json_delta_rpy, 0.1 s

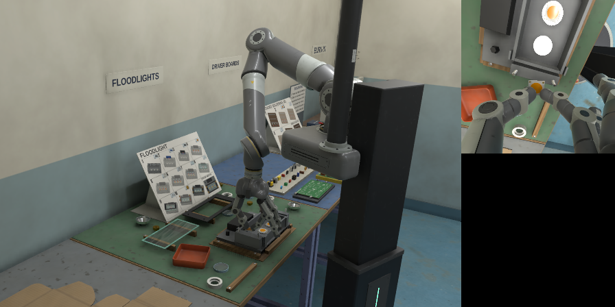R 238 197 121, 0 1 -100, -79 -61 0, 5, tips 0 -15 176, 30 95 176, 0 13 178, -30 100 175. Base. Camera -852 1114 830, 76 -57 -31, -59 -81 4

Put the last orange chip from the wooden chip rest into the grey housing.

{"arm": {"position": {"x": 8.3, "y": -12.2, "z": -2.5}, "rotation": {"roll": -0.1, "pitch": 0.1, "yaw": -3.6}, "grip": 0.00}}
